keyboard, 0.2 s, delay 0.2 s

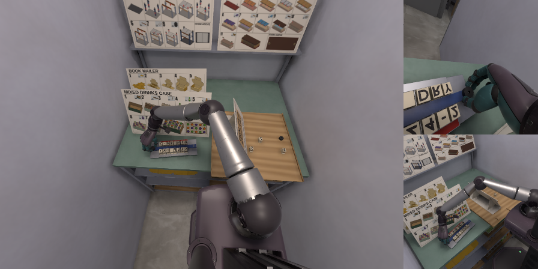R -298 796 413, -2 100 -3, -65 -3 -76, 22, tips 15 29 124, 23 65 125, 6 66 126, -10 40 66, -21 39 59. Base. Head 3 57. Camera 841, 0 84 54, 100 0 0

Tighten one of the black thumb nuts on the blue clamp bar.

> a1 s1 e22 x18 ring 0 0 -2 little 1 1 -1
